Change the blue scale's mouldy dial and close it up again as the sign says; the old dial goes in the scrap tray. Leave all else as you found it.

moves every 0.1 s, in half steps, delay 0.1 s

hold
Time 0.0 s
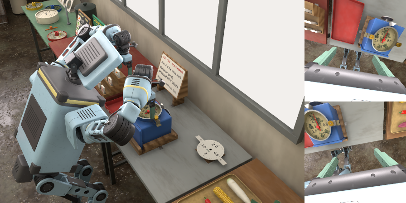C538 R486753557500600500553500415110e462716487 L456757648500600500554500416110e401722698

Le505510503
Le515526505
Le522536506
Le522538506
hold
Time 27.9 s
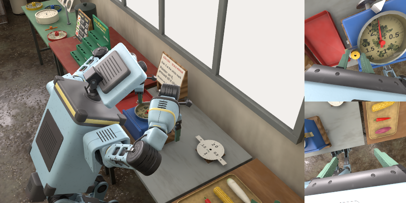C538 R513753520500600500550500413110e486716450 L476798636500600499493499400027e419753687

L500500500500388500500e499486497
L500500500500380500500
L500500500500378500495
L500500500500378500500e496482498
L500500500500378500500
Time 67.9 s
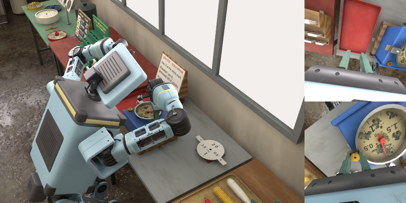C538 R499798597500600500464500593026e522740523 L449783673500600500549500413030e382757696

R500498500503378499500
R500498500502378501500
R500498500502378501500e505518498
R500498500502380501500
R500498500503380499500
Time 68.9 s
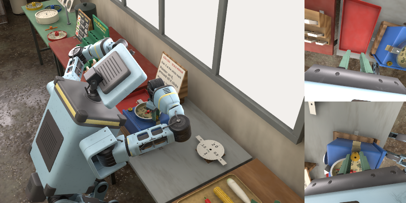C538 R499798597500600500449500414026e524750524 L449783673500600500549500413030e382757696

R500498500503378499500
R500498500503380499500
R500500500503378499500
R500500500501378498500e501512503
R500500500500378500500
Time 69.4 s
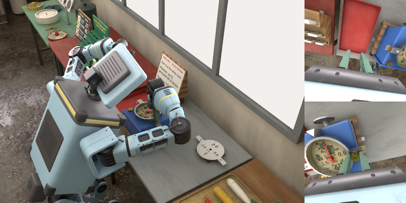C538 R499798597500600500555500417026e525754524 L449783673500600500549500413030e382757696

R500500500500378500500
R500498500502380501500e501504498
R500498500503382499500
R500500500503418499500
R500500500500466500500
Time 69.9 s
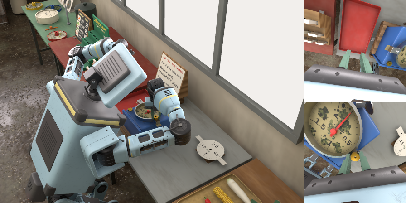C538 R499798597500600500600500510026e525756525 L449783672500600500549500413030e382756696

hold
hold
R500500500500550500510
R500500500497600501500e498464495
R500500500497620501500
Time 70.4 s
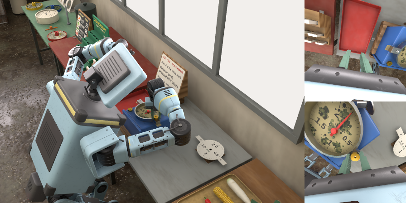C538 R499798597500600500600500492034e525757525 L449783672500600500549500413030e382756696

R500498500498620499500
R500500500500622500500e499482493
R500500500499620502500
R500498500499620502500
R500500500497622501500e497482497
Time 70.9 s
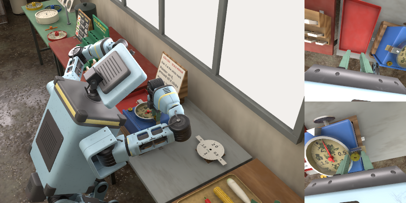C538 R499798597500600500537500407036e524749523 L449783672500600500549500413030e382757696

R500500500497622501500
R500500500500620500500
R500500500500616500500
R500500500499614502500
R500500500497616501500
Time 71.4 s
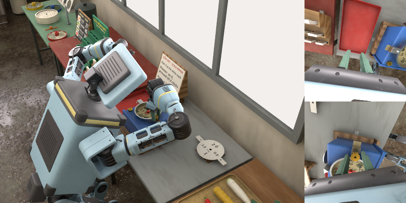C538 R499798597500600500434500425036e523745523 L449783672500600500549500413030e382757696

R500500500497618501500
R500500500498620499500
R500500500498620499500
R498500499499620502500
R500500500500622500500e493474497
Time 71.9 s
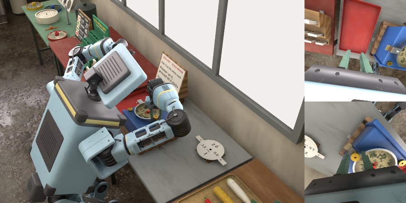C538 R499798597500600500406500535036e522741523 L449783673500600500549500413030e382757696

R500500500498620499500
R499498502497620501500
R500500500499622502500
R500500500499622502500e487468499
R500500500497620501500
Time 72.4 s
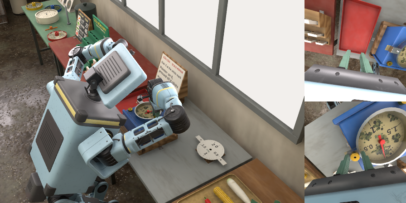C538 R499798597500600500480500598036e520736522 L449783673500600500549500413030e382757696

R500500500498614499485
R500500500500542500500
R500500500500446500500
R500498500500392500500
R500500500503380499500
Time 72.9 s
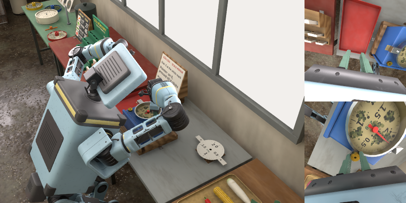C538 R499798597500600500508500600025e519732522 L449783672500600500549500413030e382757696

R500500500503378499494e510524498
R500500500503380499500
R500500500503378499500
R500500500502378501500e508520497
R500500500502378501500
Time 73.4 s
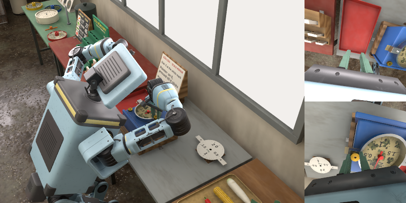C538 R499798597500600500414500550024e522739523 L449783673500600500549500413030e382757696

R500500500502380501500
R500500500502378501500
R500500500502378501500e505516498
R500500500504380502500
R500500500503378499500
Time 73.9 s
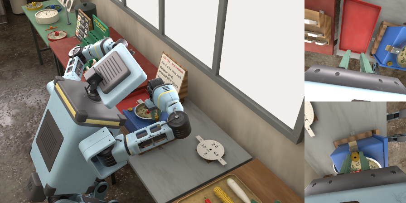C538 R499798597500600500417500444024e523745523 L449783673500600500549500413030e382757696

R500500500503380499500
R500500500503380499500e502512501
R500500500502378501500
R500500500503378499500
R500500500503378499500
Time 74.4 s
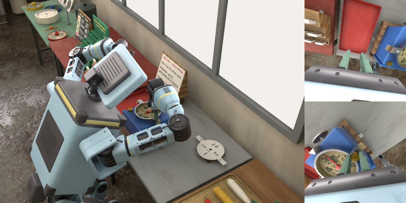C538 R499798597500600500514500401024e524749524 L449783673500600500549500413030e382758696

R500500500502378501500e504514502
R500500500502380501500
R500500500502378501500
R500500500502378501500e501512503
R500498500503382499500
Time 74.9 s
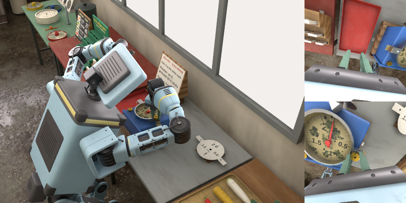C538 R499798597500600500595500469024e525754524 L449783673500600500549500413030e382757696

R500500500503418499500
R500500500502466501500
hold
R500500500500500500500
R500500500500504500512
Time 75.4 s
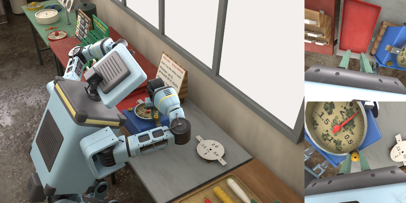C538 R499798597500600500599500517024e525755525 L449783673500600500549500413030e382757696

R500500500500540500500
R500500500500588500500e500488496
R500498500499616502500
R500498500497620501500
R501502498497620501500e501486498
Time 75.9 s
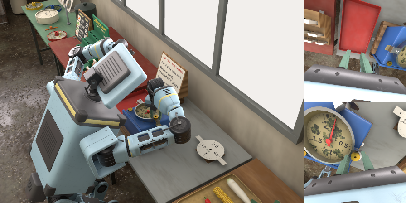C538 R499797597500600500589500454036e525753524 L449783672500600500549500413030e382757696

R500500500499622502500
R500500500500620500500
R500502500497620501500e497480497
R500500500497622501500
R500498500498622499500
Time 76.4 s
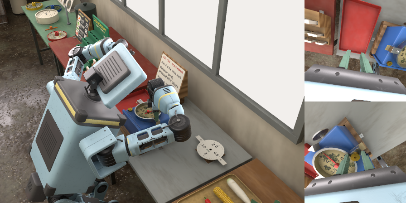C538 R499798597500600500497500400036e524750524 L449783672500600500549500413030e382757696

R498500499500622500500
R500500500500620500500
R500500500499620502500e496478494
R499500502499620502500
R500498500497622501500
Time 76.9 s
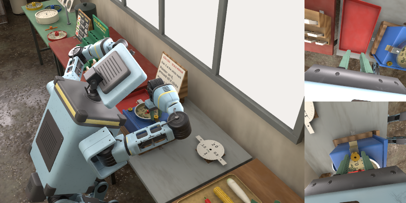C538 R499798597500600500409500459036e523745523 L449783672500600500549500413030e382757696

R500500500497622501500
R500500500498620499500
R500500500498620499500e491472501
R500500500500620500500
R500500500499620502500
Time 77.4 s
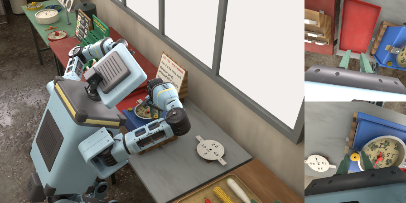C538 R499798597500600500424500564036e522739523 L449783672500600500549500413030e382757696

R500500500497620501500
R500498500497622501500e488472502
R500500500497622501500
R500500500500614500484
R500500500500540500500
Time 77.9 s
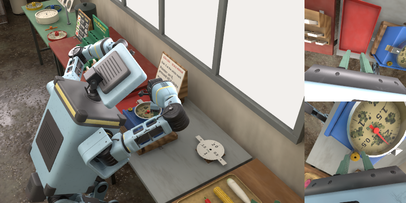C538 R499798597500600500524500597036e519733522 L449783673500600500549500413030e382757696

R500500500500446500500
R500500500500392500500e508520501
R500500500503380499500
R500500500503380499493
R500500500503378499504
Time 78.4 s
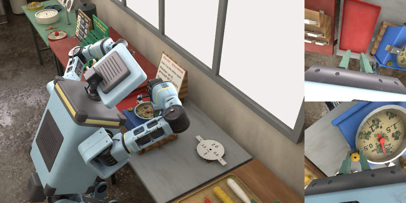C538 R499798597500600500464500593025e520735522 L449783673500600500549500413030e382757696

R500500500502378501500e509524499
R500500500502378501500
R500500500502378501500
R500500500503380499500e504516500
R500500500502380501500
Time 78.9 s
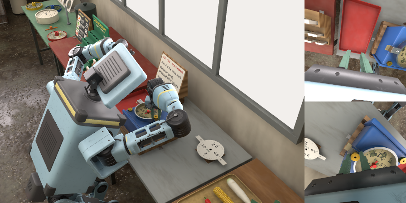C538 R499798597500600500400500508025e522742523 L449783673500600500549500413030e382757696

R500500500502380501500
R500500500503378499500
R500500500503378499500e503516503
R500500500502380501500
R500500500502378501500
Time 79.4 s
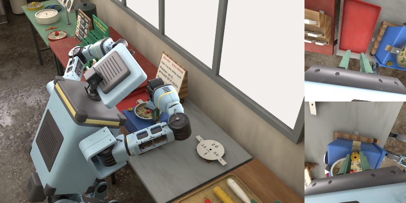C538 R499797597500600500449500414025e524747523 L449783673500600500549500413030e382757696

R500500500503378499500e503512499
R500500500503378499500
R500500500503378499500
R500500500503380499500
R500500500503380499500e501512503
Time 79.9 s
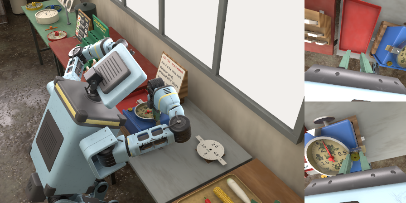C538 R499797597500600500556500417025e524751524 L449783673500600500549500413030e382757696

R500500500500380500500
R500500500500378500500
R500500500503380499500e501512503
R500500500503420499500
R500500500500468500500
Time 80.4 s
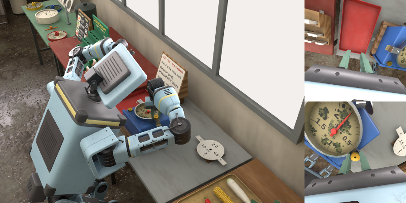C538 R499797597500600500600500510025e525755525 L449784672500600500549500413030e382757696

hold
hold
R500500500500548500510
R500500500500598500500
R500500500497620501500e498486499
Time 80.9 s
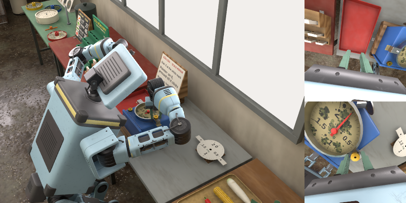C538 R499797597500600500600500492035e525755525 L449783672500600500549500413030e382757696

R500500500497620501500
R500500500498622499500
R500500500500622500500e499482493
R500498500499620502500
R501500498499622502500
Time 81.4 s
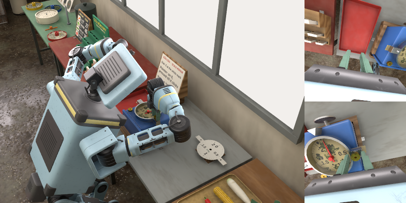C538 R499797597500600500537500407035e524751524 L449783673500600500549500413030e382757696

R500500500499622502500
R500500500497622501500e498482495
R500500500497622501500
R500500500498620499500
R500502500498622499500e496478494
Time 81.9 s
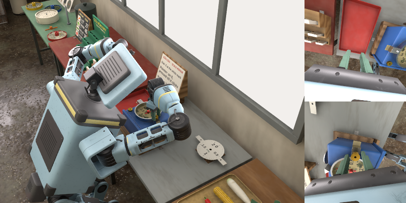C538 R499797597500600500432500426035e524747523 L449783673500600500549500413030e382757696

R500500500500622500500
R498498499499622502500
R500498500499620502500
R500500500497620501500e494478498
R500500500498622499500
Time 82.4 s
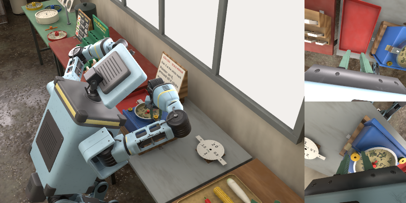C538 R499797597500600500404500529035e523742522 L449783672500600500549500413030e382757696

R499500502498622499500
R500500500497620501500e492476499
R500500500499620502500
R500500500500622500500
R498500499497622501500e487468501
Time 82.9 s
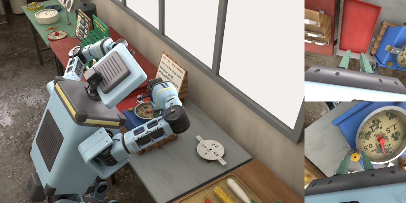C538 R499797597500600500484500599035e520735522 L449783673500600500549500413030e382757696

R500500500497604501485
R499500502500522500500
R500500500500432500500
R500500500502388501500
R500500500503378499500
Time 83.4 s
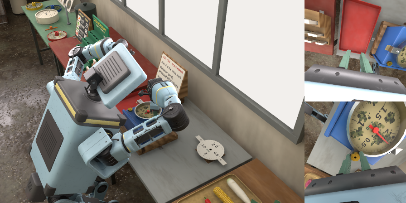C538 R499797597500600500504500600026e519733523 L449783673500600500549500413030e382757696

R500500500503378499493e510524498
R500500500503378499500
R500500500502378501504
R500500500502378501500e507520499
R500500500502378501500
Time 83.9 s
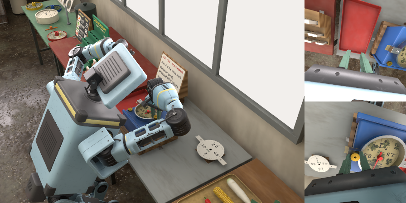C538 R499797597500600500407500536026e522741523 L449783673500600500549500413030e382757696

R500500500503378499500
R500500500502380501500
R500500500502380501500e504518500
R500500500502378501500
R500500500502378501500
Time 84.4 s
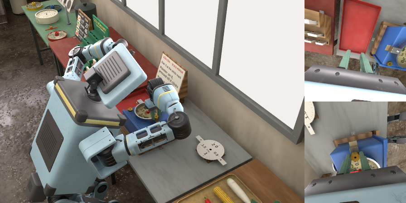C538 R499797597500600500419500441026e523745523 L449783673500600500549500413030e382757696

R500500500502378501500e504518502
R500500500503380499490
R500500500503378499500
R500500500503378499500e501510503
R500498500503380499500
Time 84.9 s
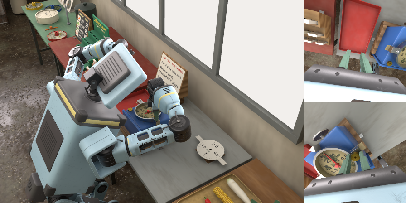C538 R499797597500600500530500405025e524751524 L449783673500600500549500413030e382757696

R500498500503380499500
R500498500503378499500
R500498500502378501500e501512503
R500498500500378500500
R500498500501388498500
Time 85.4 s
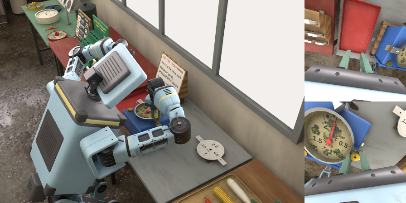C538 R499797597500600500596501474025e525754524 L449783672500600500549500413030e382757696

R500498500501428498500
hold
R500500500500496500500
hold
R500498500
R500488500
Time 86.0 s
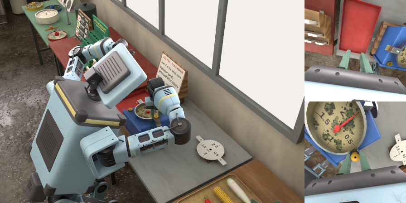C538 R499797597500600500599500517025e525755525 L449783673500600500549500413030e382757696

R496476498
R479476493
R460486487e499484502
R439500481e498488506
R428512476e496496509
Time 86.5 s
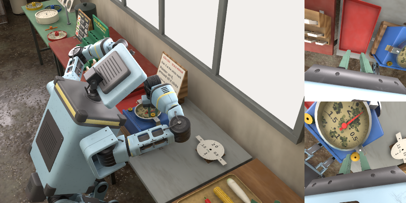C538 R493792595500600500599500516025e524753525 L449783673500600500549500413030e382757696

R433524479
R449536483
R473542493
R490544498
R498532499
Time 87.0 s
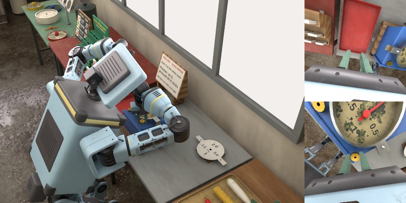C538 R480801591500600500599500517025e524755528 L449783672500600500549500413030e382757696

R500518500
R500508500
hold
hold
R500500500500500500510
hold
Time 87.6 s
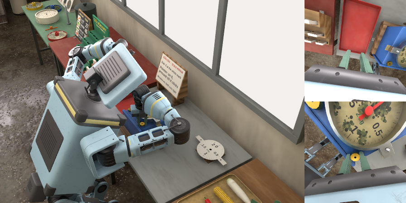C538 R480804591500600500599500517025e524758528 L449783672500600500549500413030e382757696

hold
hold
R500490500
R500472500
R506452502500508500506
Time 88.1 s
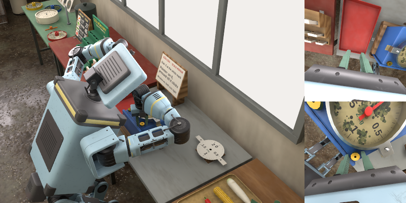C538 R480803591500600500599500516035e524758528 L449783673500600500549500413030e382757696

R512436503500520500500
R516444502499544502500e494458493
R516468502499572502500e496462488
R517488505498592499500
R522496505498598499500
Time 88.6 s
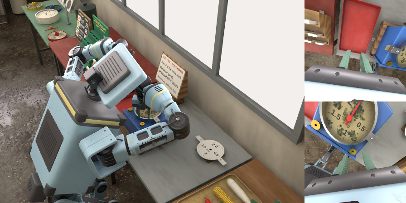C538 R483791591500600500597500476041e523749526 L449783672500600500549500413030e382757696

R524498506499598502500
R524498506499598502500
R524498506500600500500e498482490
R524500506498600499500e498480490
R524498506498600499500e498482490
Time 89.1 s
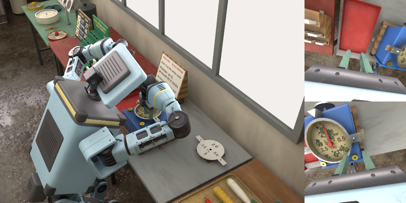C538 R489790593500600500539500408041e523745524 L449783673500600500549500413030e382757696

R524498506500598500500e498484490
R524498506500598500500e497484492
R524498506499598502500e495482496
R524500506499596502500e496484494
R524500506500594500500e495484496
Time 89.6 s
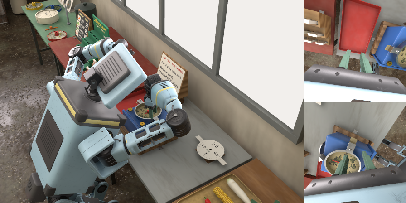C538 R496790594500600500451500413041e522740522 L449783672500600500549500413030e382757696

R519500506498578499500e494482500
R514498504498556499500e496488498
R507500503500534500500
R504504502
hold
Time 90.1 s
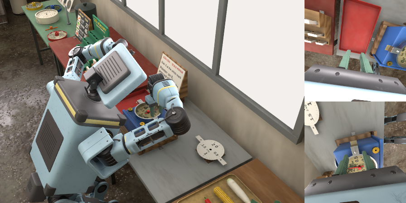C538 R500790595500600500413500451041e521737521 L449783672500600500549500413030e382757696

R500504500500500500500
hold
hold
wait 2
R498520499
R500540500
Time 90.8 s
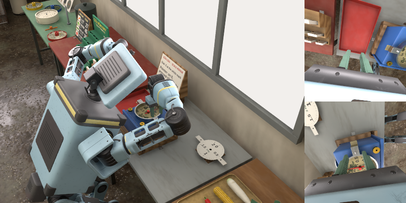C538 R500791595500600500413500451041e521737521 L449783672500600500549500413030e382757696

R500552500500498500500
R500550500
R500540500
R500528500
R500514500
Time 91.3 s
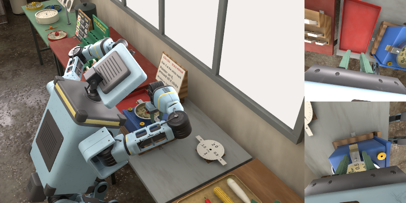C538 R500802595500600500413500450041e523743522 L449783673500600500549500413030e382757696

hold
hold
R500500500500500500460
R500500500500500500460
R500500500500500500468
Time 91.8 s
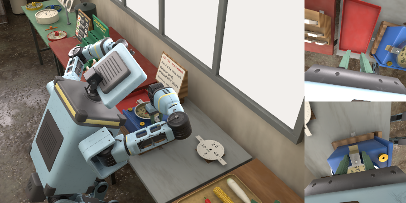C538 R500804595500600500413500450032e523744522 L449783672500600500549500413030e382757696

hold
hold
R500490500
R500480500
R500464500
R500454500e493474497
